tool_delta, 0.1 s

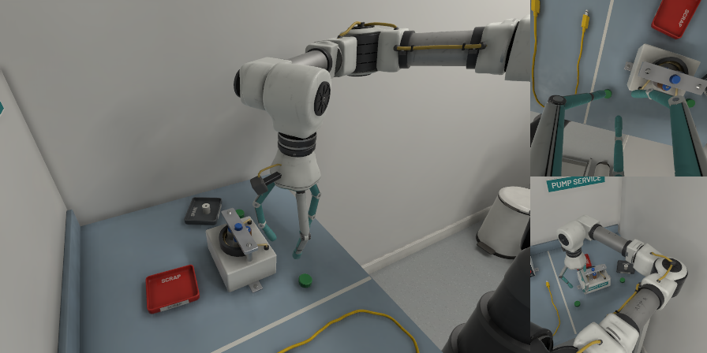R 50 436 426, 0 100 0, -22 0 98, 57, tips 0 -35 200, 31 17 199, -30 17 199. Base. Camera 550, 0 56 83, 100 0 0

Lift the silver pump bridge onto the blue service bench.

R513511491499500524500t500500500i500500500m500500500 B500500500
